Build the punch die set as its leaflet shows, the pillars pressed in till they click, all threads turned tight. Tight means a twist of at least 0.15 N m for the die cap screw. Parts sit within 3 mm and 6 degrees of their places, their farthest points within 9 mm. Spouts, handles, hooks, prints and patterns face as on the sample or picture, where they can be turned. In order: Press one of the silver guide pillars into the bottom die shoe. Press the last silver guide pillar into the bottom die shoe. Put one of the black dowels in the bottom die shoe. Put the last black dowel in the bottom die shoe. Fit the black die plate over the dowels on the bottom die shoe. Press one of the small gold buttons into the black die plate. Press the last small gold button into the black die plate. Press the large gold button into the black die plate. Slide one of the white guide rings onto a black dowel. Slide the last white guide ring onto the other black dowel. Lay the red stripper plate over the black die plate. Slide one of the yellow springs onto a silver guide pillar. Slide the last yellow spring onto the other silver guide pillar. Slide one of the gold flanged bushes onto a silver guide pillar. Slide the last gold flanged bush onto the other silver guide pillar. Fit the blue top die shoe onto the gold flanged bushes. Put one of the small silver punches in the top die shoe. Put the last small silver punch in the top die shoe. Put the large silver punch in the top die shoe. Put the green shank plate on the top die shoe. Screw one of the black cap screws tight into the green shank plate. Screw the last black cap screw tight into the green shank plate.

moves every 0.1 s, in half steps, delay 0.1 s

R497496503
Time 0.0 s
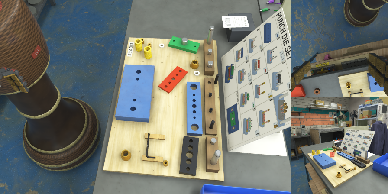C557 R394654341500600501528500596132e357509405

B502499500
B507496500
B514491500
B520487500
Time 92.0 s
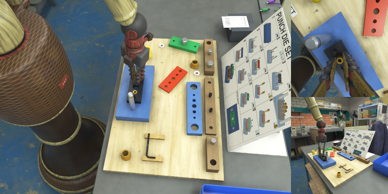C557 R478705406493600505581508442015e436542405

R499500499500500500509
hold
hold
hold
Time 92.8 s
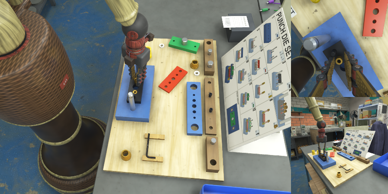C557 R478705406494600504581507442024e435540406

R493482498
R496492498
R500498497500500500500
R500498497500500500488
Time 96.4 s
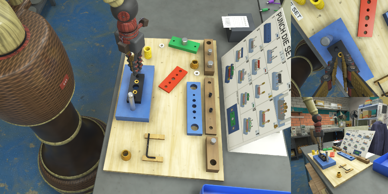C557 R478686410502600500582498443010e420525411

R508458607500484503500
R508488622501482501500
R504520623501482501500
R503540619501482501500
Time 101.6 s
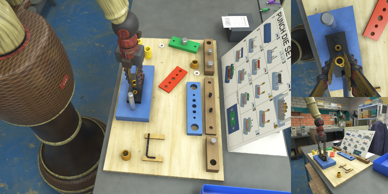C557 R477701399500600500596500473023e432536403

R499498499
hold
hold
R497502500
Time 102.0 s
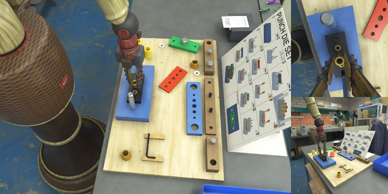C557 R477701399500600500596500472023e433536403

R499508501
R499512501
R499510499
R496508498
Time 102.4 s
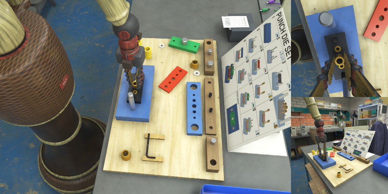C557 R477703400500600500596500473023e434538403

R496506498
R494508500
R494512500
hold
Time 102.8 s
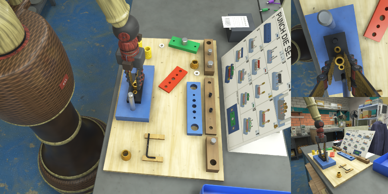C557 R477704400501600500596499473023e435539403

hold
R496504498
R497500500500500500510
R499500499500500500508
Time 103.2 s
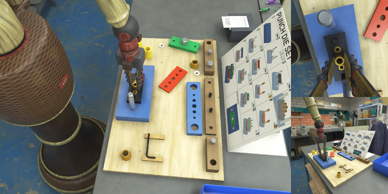C557 R477704400501600500596499472023e435539403

hold
hold
hold
hold
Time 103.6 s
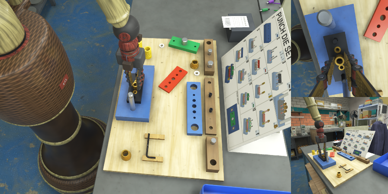C557 R477705400500600500596500472029e435539403

R496492498
R494482497
R494474497
R497478497
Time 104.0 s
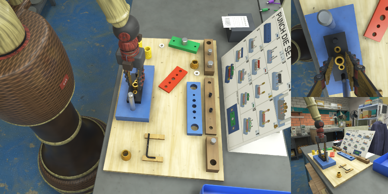C557 R477703399501600500596499472031e433537403

hold
hold
R497498500500500500484
hold
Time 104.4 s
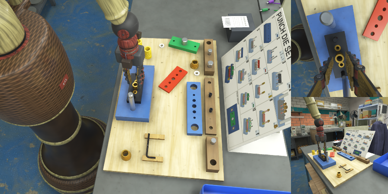C557 R477701399501600500596499472031e433536403

hold
hold
hold
R499498499
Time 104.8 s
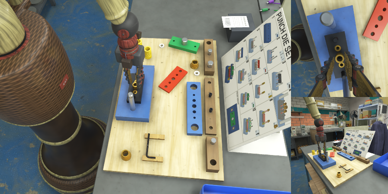C557 R477701399501600500596499472019e433536403

hold
R499504499
R496510498
R494516500
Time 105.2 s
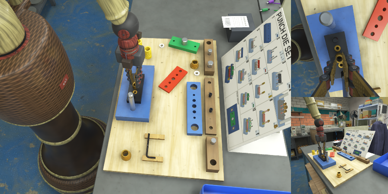C557 R477702399501600500596499472015e434537403

R496516498
R494522500
R494530500
R492538500
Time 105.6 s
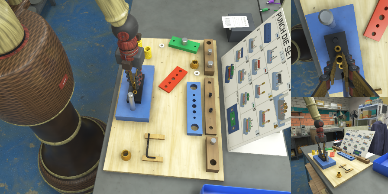C557 R477704399502600500596498472015e435538403

R492546500
R489550499
R486550499
R486546499
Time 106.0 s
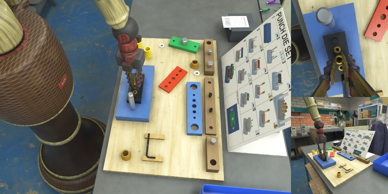C557 R477706399502600500596498472015e437541403

hold
hold
R492518500
R497496500
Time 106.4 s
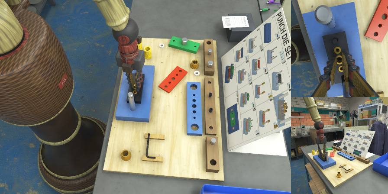C557 R477707399501600500596499472015e437541403

R500468506501498501500
R502438514500494500525
R508414536499476499500
R517408560500456500500
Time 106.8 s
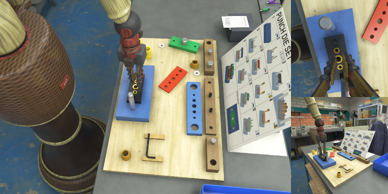C557 R479697403501600500598499480015e431533406

R528410575500444500500
R534422582500440500500
R542452594501434501500
R546486604501428501500
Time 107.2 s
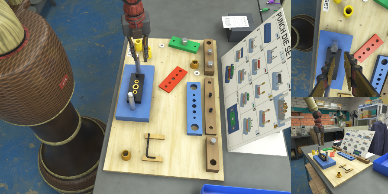C557 R486681421501600499597499523031e426526415

R543524604501428501500
R542546600500430500500
R539558597500430500500
R539558597501430499500
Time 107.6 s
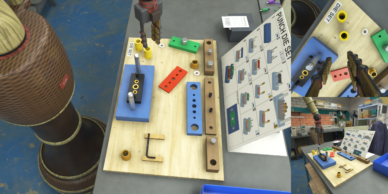C557 R496690442500600499573501568040e436535427

R538558598503432500500
R537560594501434499500
R532570577501446499500
R523576555503462497500
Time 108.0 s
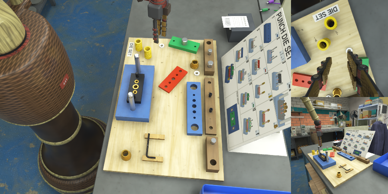C557 R504704461500600499535502594040e445549439

R511564527503480497500
R502544509
R499520499
hold
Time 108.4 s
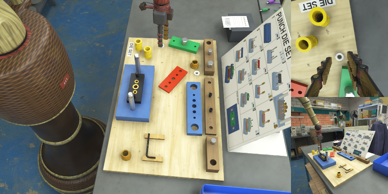C557 R506714465500600499527500596040e449557442

hold
hold
R497514500
R497528500500500500472
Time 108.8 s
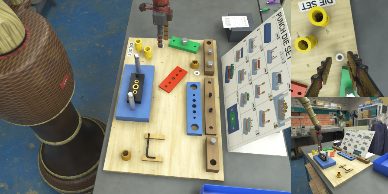C557 R506715465501600500527500596040e450558443

R496526498
R499512499
R499502499
hold
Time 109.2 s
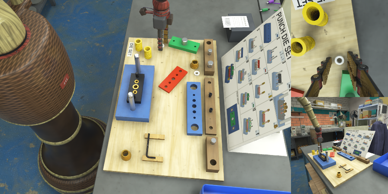C557 R506720465501600500527500596036e451562443

hold
hold
hold
hold
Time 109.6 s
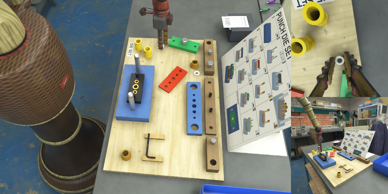C557 R506720465501600500527500596022e451562443

R497478497
R496458496
R493426490500496500500
R484408477500488500500
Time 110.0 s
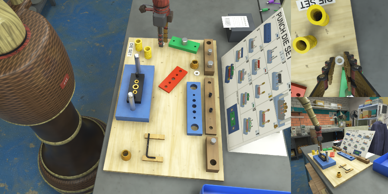C557 R505712464501600500526500597022e448555442

R473406449500460500500
R456420419499432501500
R448430401497418503500
R448434398497414503500
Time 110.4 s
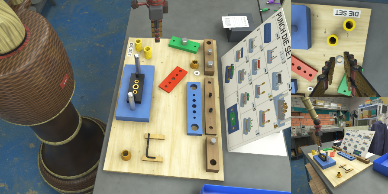C557 R498694450502600501484500599021e438538431

R448436398497412503500
R448436398497412503500
R445444396496410501500
R444458394497408500500
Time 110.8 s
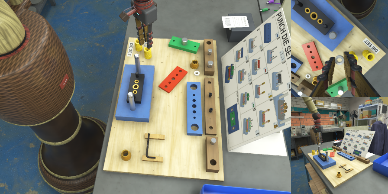C557 R487681429501600501428500569021e427526419

R448496401499416501500
R457532417497432503500
R474566451496462501500
R492580483497486500500
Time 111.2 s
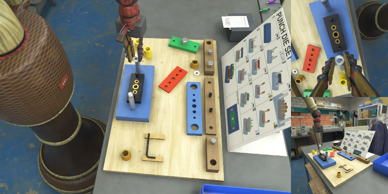C557 R479686412500600501404500528021e426526411

R497568497
R497542500
R494516500
hold
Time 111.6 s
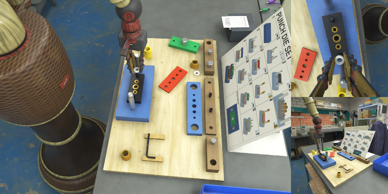C557 R479697412500600500404500527021e432533411

R494498497
hold
hold
hold
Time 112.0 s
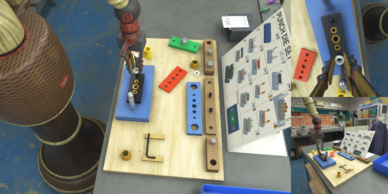C557 R479697412500600500404500527021e432533411

R500496500
hold
hold
hold
R496506498
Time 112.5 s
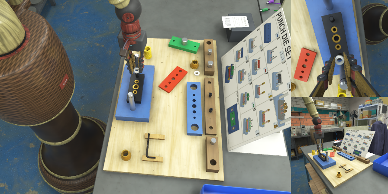C557 R479697412500600500404500527021e432533411

R496516498
R499518499
R499514499
hold
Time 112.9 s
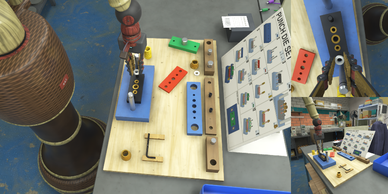C557 R479701412500600500404500527021e435536411

hold
hold
R499498499
R499498499
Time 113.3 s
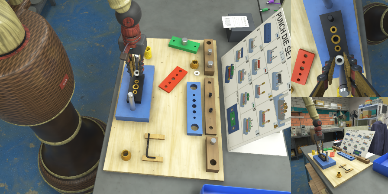C557 R479701412500600500404500527021e435536411

R499504499
R499516499
R499524499500500500512
R499520499
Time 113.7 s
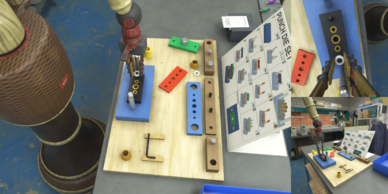C557 R479704412500600500404500527021e437539411

R497510500
hold
hold
hold
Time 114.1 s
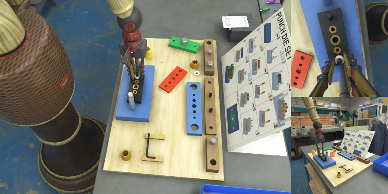C557 R479707412500600500404500527026e438540411

hold
R497498497
hold
hold
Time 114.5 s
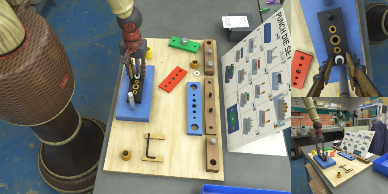C557 R479707412500600500404500527034e438540411

hold
R496478498
R496452498
R499416499e452448501
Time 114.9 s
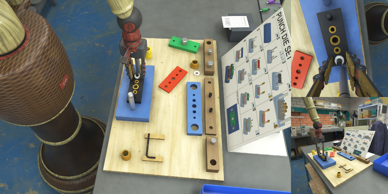C557 R479704412500600500404500527034e435537411

R497394500500498500500
R515392502500490500500
R539410507500480500500
R577464514499458501500
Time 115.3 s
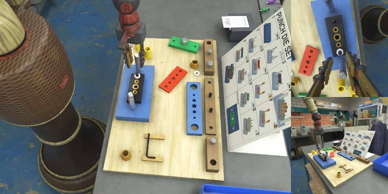C557 R481684413501600500403501522034e424525411

R608518518500440503500
R621548520500432503500
R619550518500432500500
R612548519500432497500
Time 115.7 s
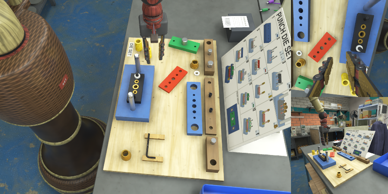C557 R504688416499600500402499480034e441537413

R610546519502434496500
R611546521500434497500
R612550519500434497500
R600562517500444497500
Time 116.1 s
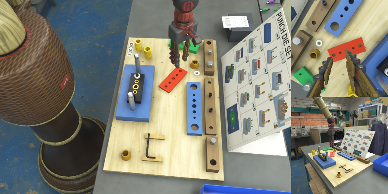C557 R528698421499600500423499436034e458555416

R576572512502458496500
R541564506502478496500
R511546501
R496520498
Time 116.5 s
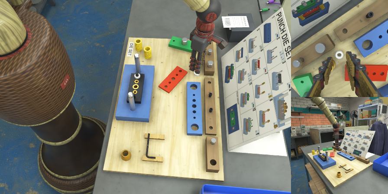C557 R543713423499600500441499419034e466570417

R496504498500500497500
R499496499
hold
R499502499
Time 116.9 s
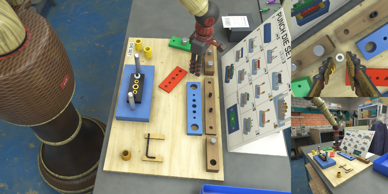C557 R542714423500600500441500419034e466571417

R499514499
R496524498500500500478
R496522498
R496512498
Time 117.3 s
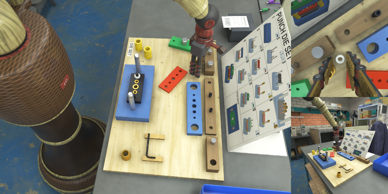C557 R542719423500600500441500419034e467575417

hold
hold
hold
hold
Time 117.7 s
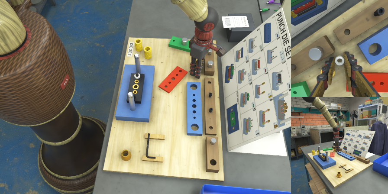C557 R542720423500600500441500419022e467575417

hold
hold
hold
hold
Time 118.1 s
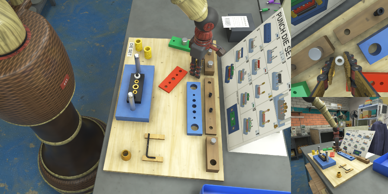C557 R542720423500600500441500419021e467575417

hold
R496494498
hold
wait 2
R496482498
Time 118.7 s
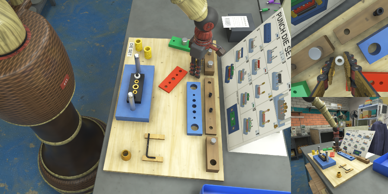C557 R542720423500600500441500419021e467575417

R496462498
R493436495
R483424491500506500500
R467432481500538500500
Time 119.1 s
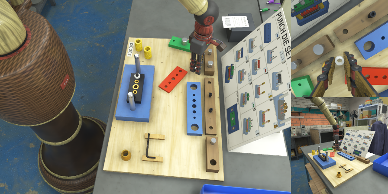C557 R541709422501600500440500420021e463565416

R452454474501576501500
R442474469501598501500
R439484466501604501500
R437486463501606501500
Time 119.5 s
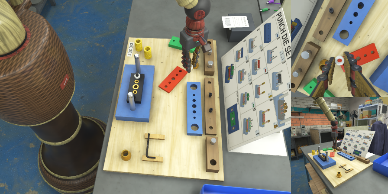C557 R530702416501600500404501472021e457555413

R435486464501606501500
R436484466500606503500
R435486464500606503500
R438486465500606500500
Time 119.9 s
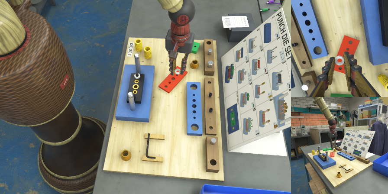C557 R517699409500600500413500548021e450547409

R436486466500606500500
R438484465501606501500
R435486464501606501500
R437486463501606501500
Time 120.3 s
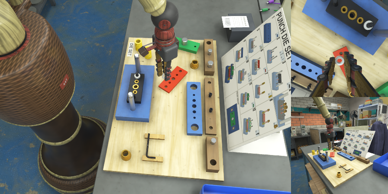C557 R503697402501600500472500596021e443540405

R435486464500606500500
R438486465500606500500
R436486466501606501500
R436486466501606501500
